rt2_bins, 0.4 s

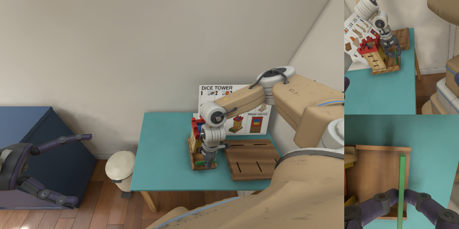R 251 -321 73, -3 -7 -100, -90 43 0, 0, tips 0 -10 145, 0 7 146. L 321 83 367, -29 -86 -43, -89 41 -22, 126, tips 0 75 146, 0 -74 147. Base. Camera 87 -41 692, 60 -35 -72, -50 -86 0

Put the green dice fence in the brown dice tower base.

0 128 128 126 128 128 128 255 128 128 128 128 128 128 128 128 128 128 128 128 0 128 128 128 128 128 128 128 128 128
